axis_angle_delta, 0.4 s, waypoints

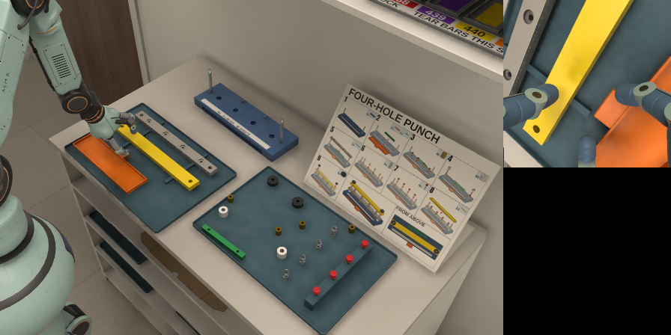R 420 184 53, 41 0 -91, -91 1 -41, 58, tips 0 -37 146, 32 18 146, -32 19 146. Base. Camera -118 -868 1125, 49 48 -73, 70 -71 0

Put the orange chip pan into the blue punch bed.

position: -0.5 -0.3 -2.6; rotation: -0.61 0.79 -0.05 0.4; gripper: 5.1; thumb: 0.0 0.4 0.0; index: -0.4 -0.2 0.0; middle: 0.4 -0.3 -0.1
base: 0.0 0.0 0.0
